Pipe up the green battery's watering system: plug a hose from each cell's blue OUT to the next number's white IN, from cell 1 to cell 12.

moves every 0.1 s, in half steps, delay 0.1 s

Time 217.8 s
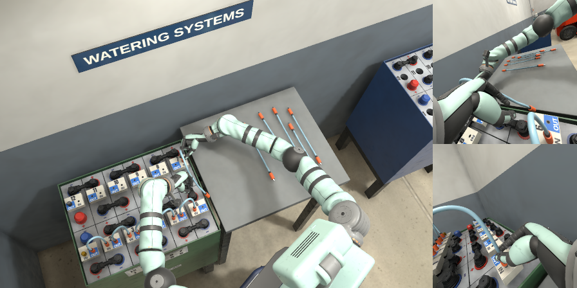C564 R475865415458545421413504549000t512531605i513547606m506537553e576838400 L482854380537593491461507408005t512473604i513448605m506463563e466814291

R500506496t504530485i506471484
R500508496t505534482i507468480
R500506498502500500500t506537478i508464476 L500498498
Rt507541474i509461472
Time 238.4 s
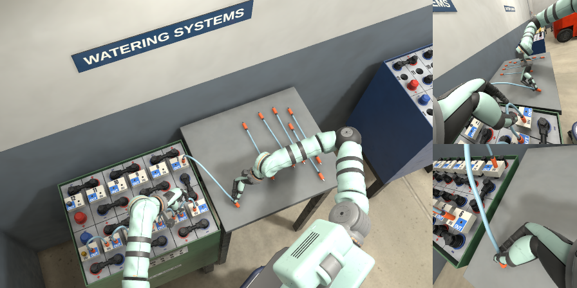C564 R523877377466551421459568561000t513529606i514545606m506536555e618820411 L479837359537593491461507408014t512479604i513442606m506463563e455806270

R502496498
R502494498
R500490498m500501499
R500490498
hold
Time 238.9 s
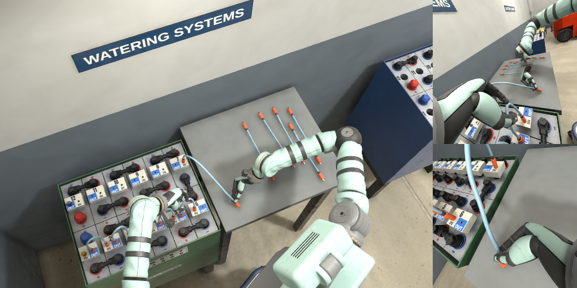C564 R523876377466551421459568561000t513529606i514545606m506537553e619819411 L479837359537593491461507408014t512479604i513442606m506463563e455806270

hold
hold
R500484498t503528488i505475488m500500501
R496470496t506541476i509462474
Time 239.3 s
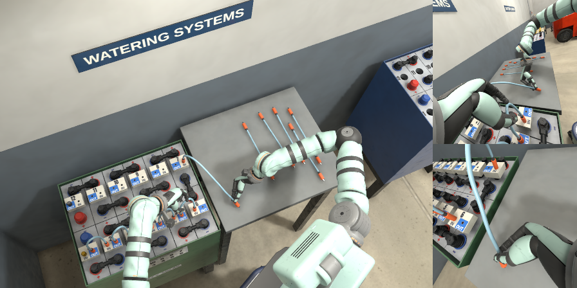C564 R523876377466551421459568561000t513529606i514546606m506537553e619819411 L479837359537593491461507408014t512479604i513442606m506463563e455806270

R492460497505498508500t508547466i512456463 L500496496500498500500
R485454495509498515500
R475448494514500521500m500500499 L500496496
R467446495517500527500 L502496496
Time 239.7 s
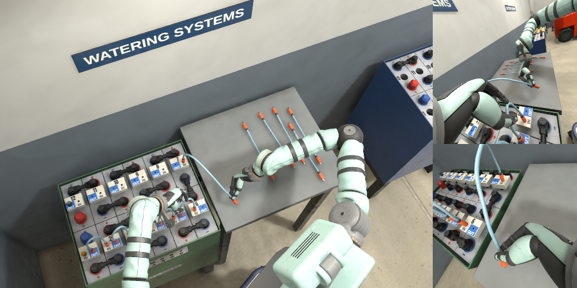C564 R519866377461552424452559565000t513532605i513547606m506537554e619815412 L478837359537593491461507408014t512479604i513442606m506463563e455806269

R463448494517498529500 L502496496
R461452494519498528500 L500496496
R461458494519500530500 L500496496
R461460494519500530500 L502496496
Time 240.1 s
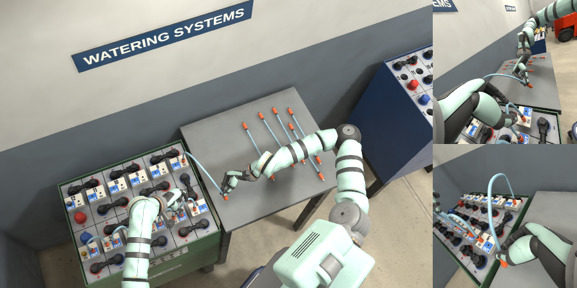C564 R510856376450553431441538571000t513533604i513547606m506537553e616817412 L478837358537593491461507408014t512479604i513442606m506463563e455806269

R459464492519498530500 L502496496
R457468492517498531500
R455472494517500529500 L502496496
R455480492517500529500 L502494496
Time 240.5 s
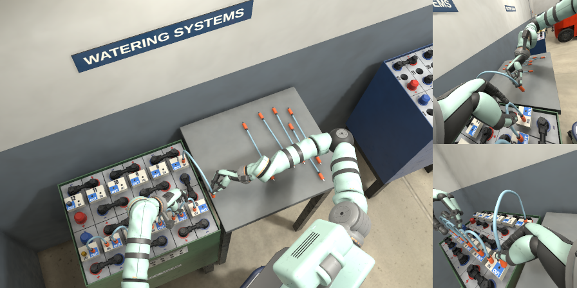C564 R501850375441550437435517574000t513533604i513547606m506537553e613823411 L478837358537593491461507408014t512479604i513442606m506463563e455806269

R466502477514500523500
R478524464509500515500 L500496496500498500500
R491542471
R498552482500498502500e498542482
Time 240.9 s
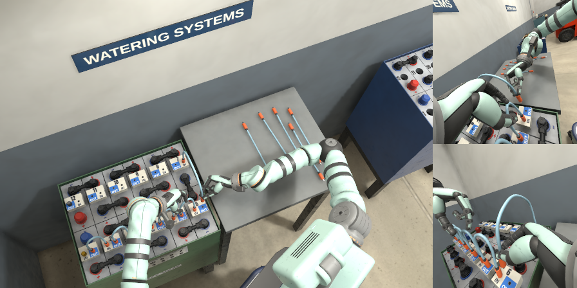C564 R494852371434547441433500574000t513533604i513547606m506537553e607836408 L478836358537593492462507408014t512479604i513442606m506463563e455805268

R501546492500498502500e501528488
R502532496 Le501496506
R502518500
R502506500
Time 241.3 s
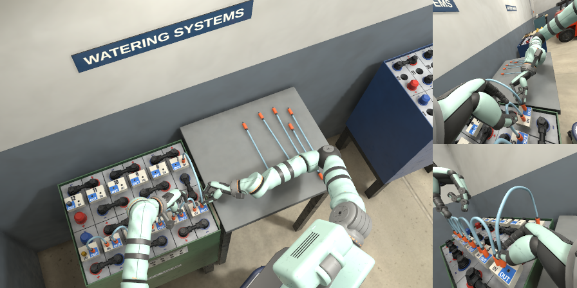C564 R494862369435546440432500574000t513533604i513547606m506537553e607844405 L478836358537593492462507408014t512479604i513442606m506463563e455805268

R502502498
hold
hold
R504496502
R505498506
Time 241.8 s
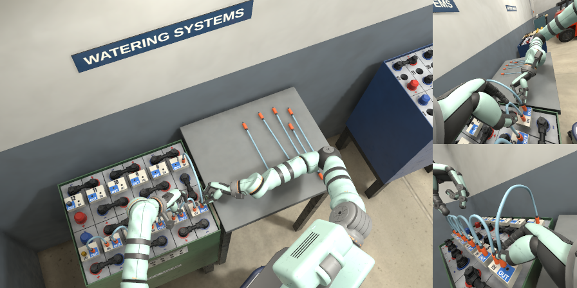C564 R494863369435546440433500574000t513533604i513548606m506537553e608845405 L478836357537593492462507408014t512479604i513442606m506463563e455805268

R505502506
R504506502
R502506500
R500506498
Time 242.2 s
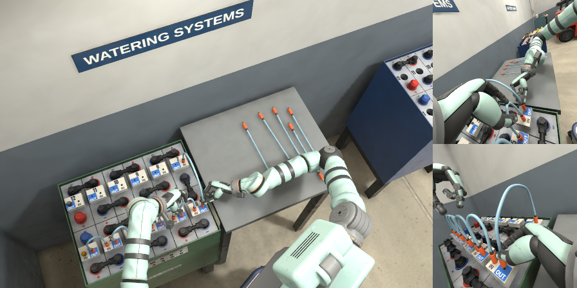C564 R495864371435546440433500574000t513533604i513548606m506537553e609845405 L478836358537593492462507408014t512479604i513442606m506463563e455805268

R500504498
R500504498
R500502496
R499502492
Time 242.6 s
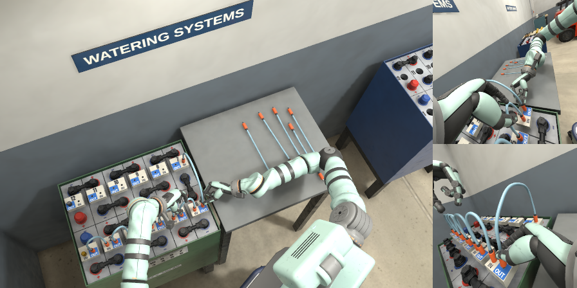C564 R495865371434546440432500574000t513534604i513548606m506537553e609845404 L478836357537593492462507408014t512479604i513442606m506463563e455805268

R499504490
R499506490
R499506492
R500508496
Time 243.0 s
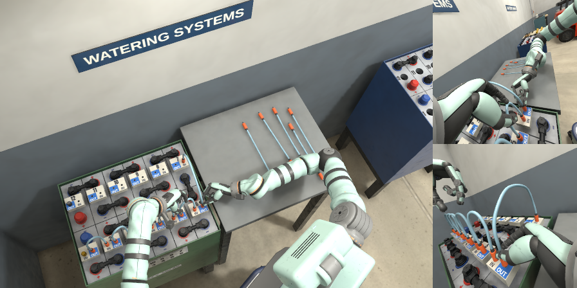C564 R494865369434546440432499574000t513534604i513548606m506537553e608846404 L478836357537593492462507408014t512479604i513442606m506463563e455805268

hold
hold
hold
R502510496
R504514496
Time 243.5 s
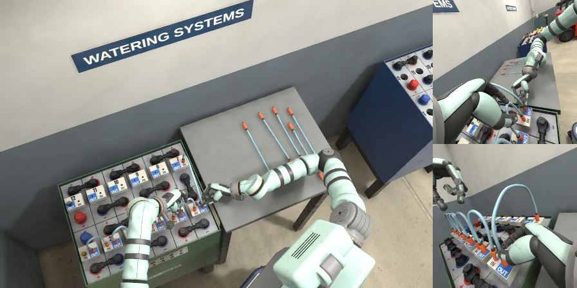C564 R494865369434546440432499574000t513534604i514548606m506537553e608847403 L478836357537593492462507408014t512479604i513442606m506463563e455805268

R504514496t507543468i511453463
R502516496
hold
hold
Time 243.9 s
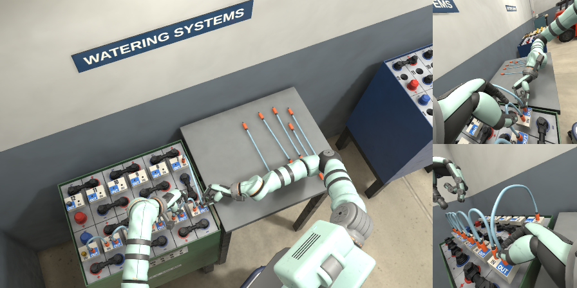C564 R495866368434546440432499574000t514535604i514550607m506537553e608848403 L478836357537593492462507408014t512479604i513442606m506463563e455805268

hold
hold
hold
R506512497
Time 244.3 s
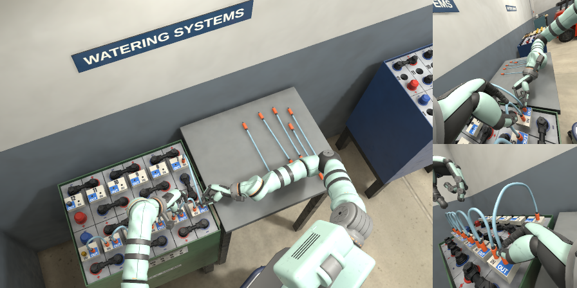C564 R494866369434546440432499574000t515538603i514551607m506537553e608848403 L478836357537593492462507408014t512479604i513442606m506463563e455805268

R508514495
R508514495t505538471i511448461
R508514495
hold
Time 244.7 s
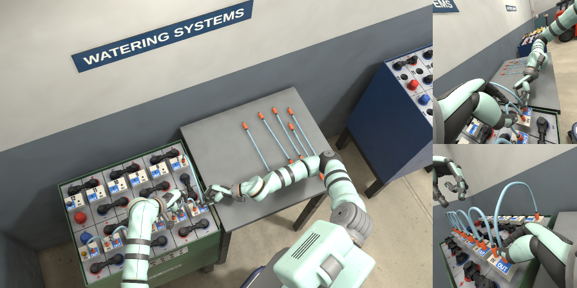C564 R495867368434546440432499574000t515539603i514553607m506537553e610849402 L478836357537593492462507408014t512479604i513442606m506463563e455805268

hold
hold
R504504498
R504500498 L502498500
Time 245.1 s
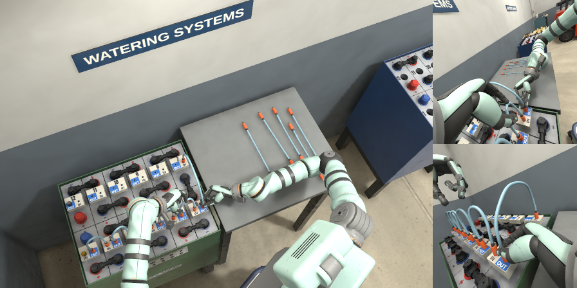C564 R496867368434546440432499574000t515539603i514553607m506537553e610849402 L478836357537593492462507408014t512479604i513442606m506463563e455805268

R504498498t505538470
R506494497
R506494497
R506494497i512448461
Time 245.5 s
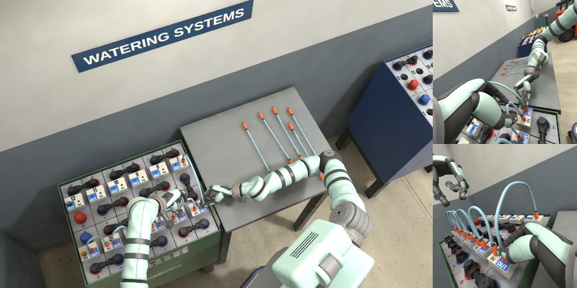C564 R496867368434546440433500574000t514539603i513553607m506537553e610849403 L478837358537593492462507408014t512479604i513442606m506463563e455805268

R506494497
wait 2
R500494502t505534475i511451467
R497494506t502518490i507466484m500500502
Rt499497500i502489496m500499506
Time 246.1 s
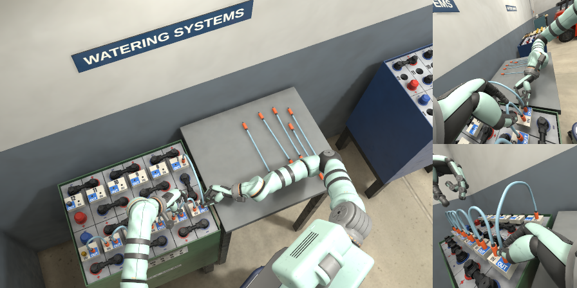C564 R495867368435546440432500574000t514538603i512553607m506537553e609848403 L478836358537593492462507408014t512479604i513442606m506463563e455805268

Rt499489501i501499498
Rt498489501i500500498
R504494502t499490501i500501498
R508488503t500496501m499500502 L500492504502500502500
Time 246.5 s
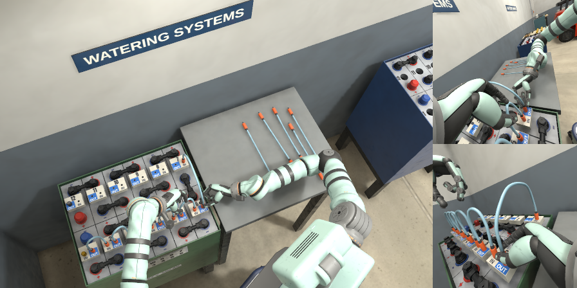C564 R495866369435546440432500574002t513530604i513551606m506536559e609848403 L478836358537593492462507408014t512479604i513442606m506463563e455805268

R513478505t501500500 L497486510502500504500
R516456502m500500502 L492478521505500510500
R518434496502498500500i500499500m500500502e502446524 L487470533508500515500
R510416479506486499500t500501500 L486460542508500519500
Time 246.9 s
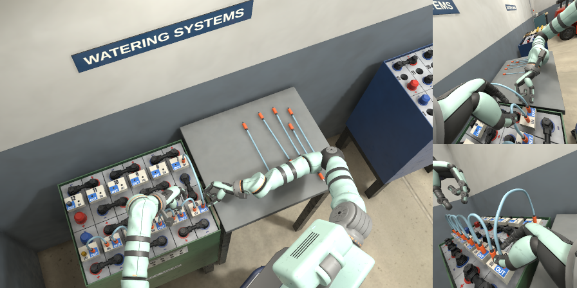C564 R497861370434546440433500574006t513526604i513553604m505536561e611844405 L477834360533594494462507408014t512479604i513442606m506463563e456803270

R498406462512476497500i500499501 L484458544510498521500
R487406451516470496500 L482460542510498521500
R477410448516466496500 L484462538510498521500
R473418446516464496500 L487464535510498521500
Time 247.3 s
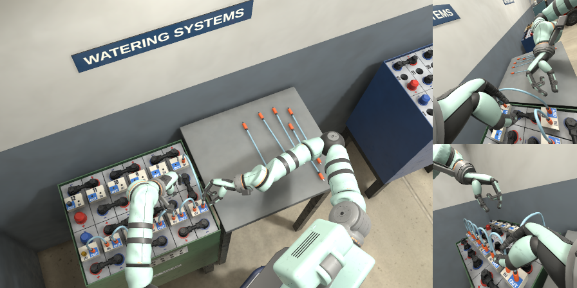C564 R497840362447554434420495560005t513527604i513552605m505536562e602819412 L472825372517599501461507408014t512479604i513442606m506463563e460796280

R473426444516466496500 L489466531510500519500
R473434444514468499500 L489472529510500517500
R471440445514470499500 L491476527508498517500
R471448445514470497500 L490478525508498517500
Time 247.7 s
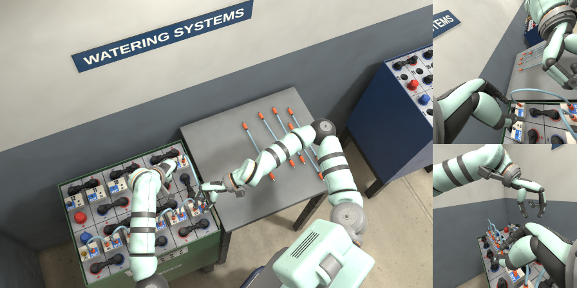C564 R492827351464561430409491540004t513527604i513552605m505536562e592805411 L469819379505600507461508408014t512479604i513442606m506463563e463793285

R471456447514472497500 L490482523508500515500
R473468450512476499500 L492486521507500513500
R480480458510480499500 L496490517505498512500
R490490475506488499500 L499494508503498508500
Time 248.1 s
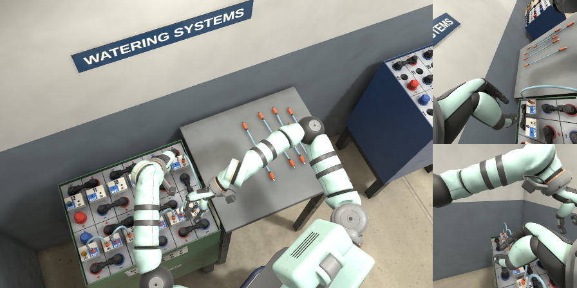C564 R485818339481570431402490517004t513527604i513552605m505536562e577795406 L466816385492599512460508409014t512479604i513442606m506463563e466791290

L502496502502500504500
hold
hold
hold
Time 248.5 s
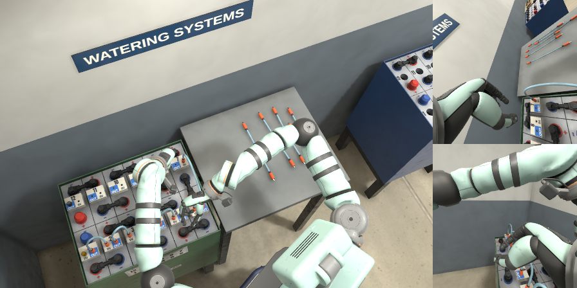C564 R484817337484571431401490513004t513527604i513552605m505536562e576795405 L465815386490599513460508409014t512479604i513442606m506463563e466791290

hold
B500497498
R502496498 B498489490
R504496502 B496477480
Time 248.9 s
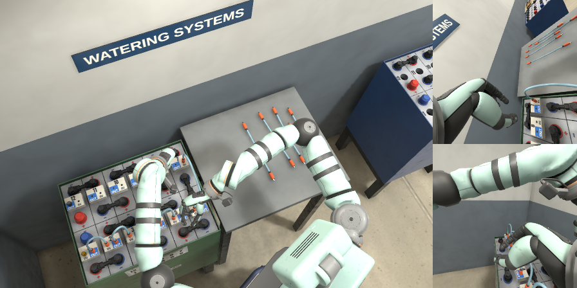C564 R484817338483571432401490514004t513527604i513552605m505536562e576795406 L466815387490599513460508409014t512479604i513442606m506463563e467791290

B493465470
B491455461
B489447454
B488442449
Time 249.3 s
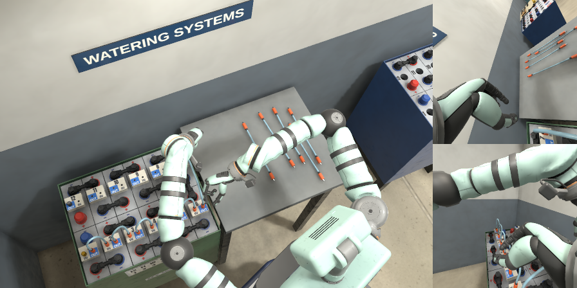C564 R505817358476571434403490524004t513527604i513552605m505536562e600795414 L492816409491599514451508413014t512479604i513442606m506463563e480791309

B487439447
B487439447
B488442448
B489447452
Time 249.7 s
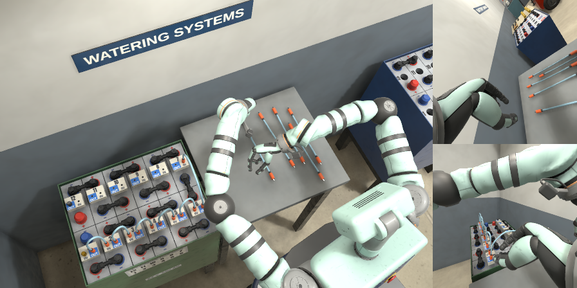C564 R546817388465571439409490541004t513527604i513552605m505536562e653795426 L542815440494599515436508424014t512479604i513442606m506463563e515791347

B491454460
B493463468
B495474477
B497486488
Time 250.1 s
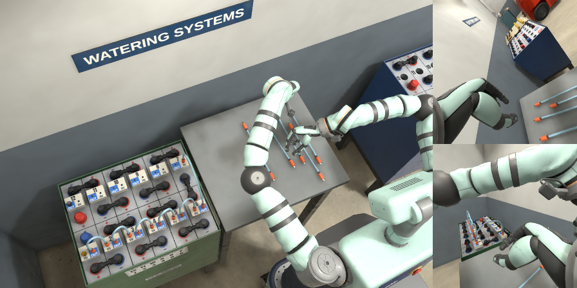C564 R570817401459571443414490550004t513527604i513552605m505536562e677795428 L571815453495599516429507430014t512479604i513442606m506463563e532791361

hold
hold
hold
hold
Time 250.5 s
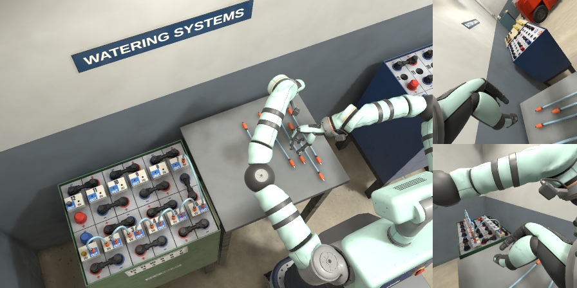C564 R571817401458571443414490551004t513527604i513552605m505536562e682795428 L573816454496599516428508431014t512479604i513442606m506463563e537791364

hold
hold
hold
hold
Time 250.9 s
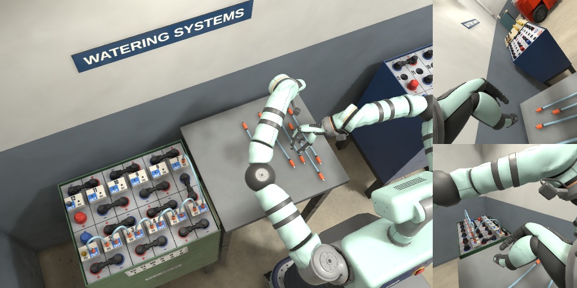C564 R572817402458571443414490551004t513527604i513552605m505536562e683795428 L574815454496599516428508431014t512479604i513442606m506463563e537791364

hold
hold
R512498503502496500500 L506498495t500496501i500506500
R525500506502490500500 L511500493502502502500
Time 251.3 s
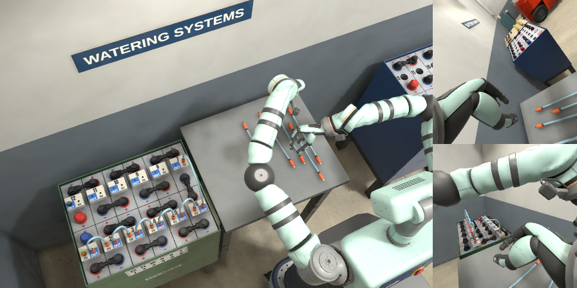C564 R572817402459571443414490550004t513527604i513552605m505536562e683795428 L574815454496599516428508431013t512479604i513442606m506463563e537791364

R533506511504484498500 L515508491504506504500t500496500
R540514514506480497500 L517516488504508504500t501496499i501505499m500500499
R542524516506478497500 L517524488504508504500t500497500i500501500
R542534516506474495500 L517532488504508504500
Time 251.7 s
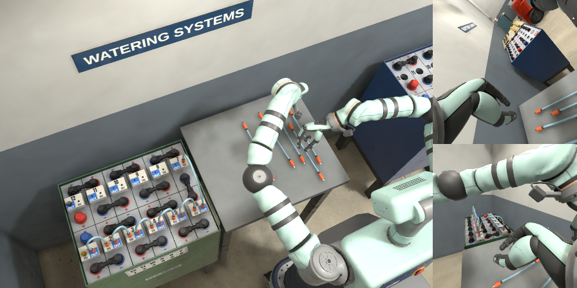C564 R580820405467574441408490539004t513527604i513552605m505536562e688799429 L577819452494598519425508434005t513474604i513449605m506463562e536792364

R544544516506470495500 L519544490504510504500
R546552514508470495500 L519554490506512503500
R544560514508468495500 L519560488507512505500
R540564514508466495500 L517566488507512505500
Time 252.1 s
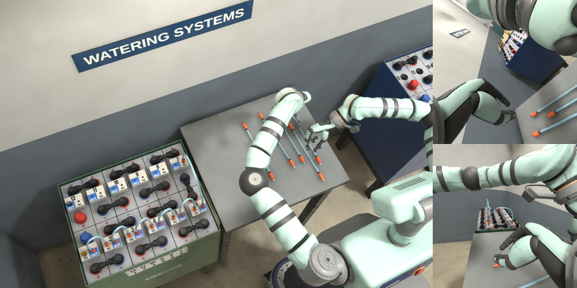C564 R591833409485578439401492514004t513527604i513552605m505536562e694812429 L581831451492597524419508442004t513473605i513448606m506463562e533800363

R537570512508466495500 L517570490504512504500
R533572511508466495500 L515574491504512504500e500542502
R531574509509466493500 L513576493507512505500
R529578505509466493500 L514578495507512505500
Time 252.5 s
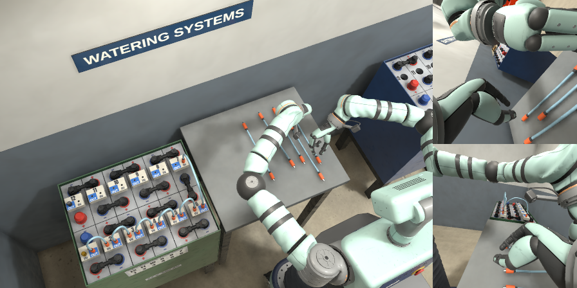C564 R599847412501581441401494491004t513527604i513552605m505536562e693820428 L584846450491596528414508449004t513473605i513448606m506463562e532807363

R524580504508468495500 L514582495507512505500
R518580502508468495500 L510580497507510505500
R512572499507474493500 L508570497505508506500
R506558495506480495500 L506558499503506506500
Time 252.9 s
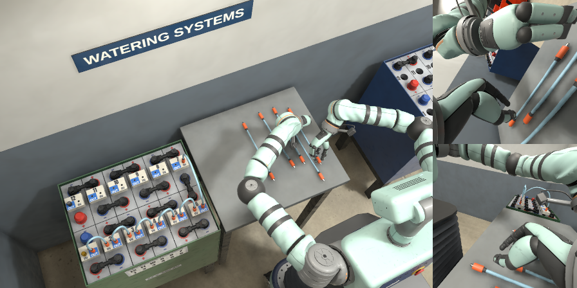C564 R605868414519584449406500465004t513527604i513552605m505536562e687830427 L587866450490594534410506457004t513473605i513448606m506463562e534821363

R501542492506486497500 L504544500502502504500
R499528492504492498500 L502530500502500502500
R497516494 L502516500
R498508496502498500500 L500506500502500502500
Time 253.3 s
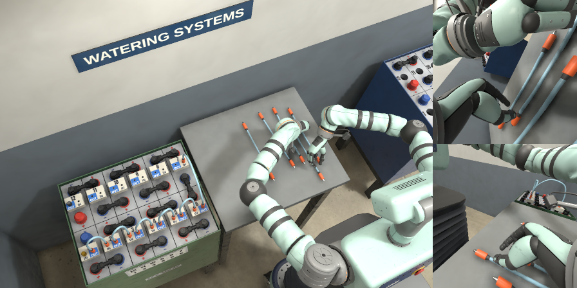C564 R605875413524584452409502458004t513527604i513552605m505536562e685833426 L588874450489593535409505458004t513473605i513448606m506463562e536825363

hold
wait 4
R502496498 L502498498
hold
hold
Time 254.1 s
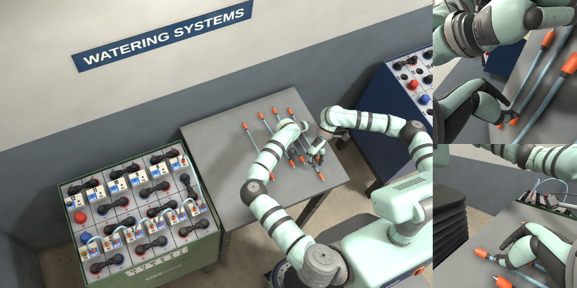C564 R605876413524585453409502458004t513527604i513552605m505536562e684833426 L588875451488593536409504458004t513473605i513448606m506463562e536825364

hold
R508512483 L497512508
R515528470500502498500e518516494 L492528519500504500500
R514528477e512512495 L495530515
R507522489500502500500 L498522504500502500500
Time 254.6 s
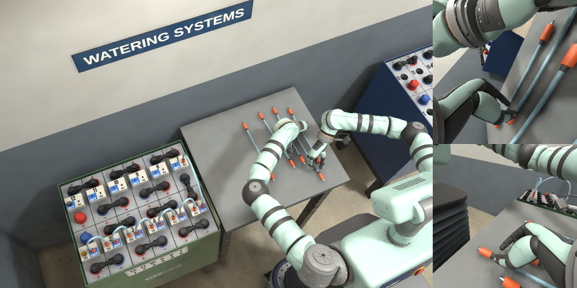C564 R606879410524584452409503458004t513527604i513552605m505536562e686835425 L587878453488593535409504459004t513473605i513448606m506463562e539828365

R502516496 L498514500
R500510498 L500508498
L500502498
Ri499501500
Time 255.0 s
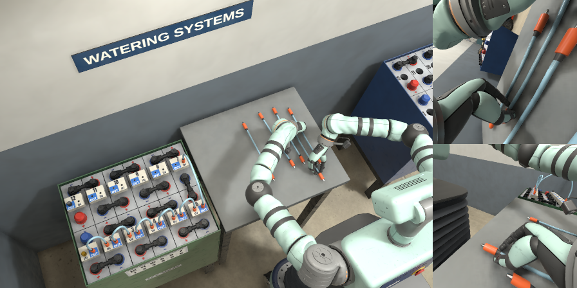C564 R607883409524584452409502459004t513527604i513551605m505536562e687837424 L586882454489593535408504460004t512473605i513448606m506463562e541831365

Lt501501500
Rt499500500i499502500 Lt502501500
hold
Lt501497500i500504500
Ri499502501 L500504498t501495500i501506500
L500506498i501506500
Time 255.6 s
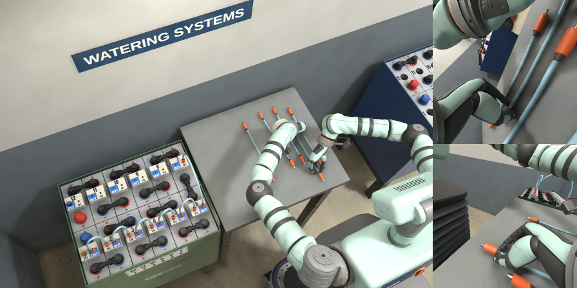C564 R607883409524584452409503459004t513527604i513551605m505536562e687837424 L586882454489593535408504460004t512473604i513449606m506463562e541831365

Lt501494500i501507499
Rt498500500i499503501 Lt502495499
L498508500t503487496i503514495m500500499
Lt504480492i504521491m500500497
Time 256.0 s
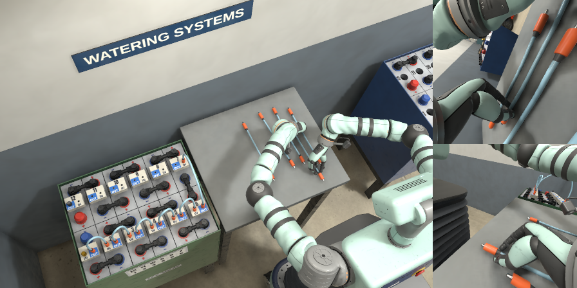C564 R607883409524584452409502459004t513527604i513550605m505536562e687837424 L586882454489593536408504460000t511470605i513452607m506463562e541831365

Ri499504501 Lt503478491i504523490
L498506498t503478491m500500497
L498502498m500500497
L498498498
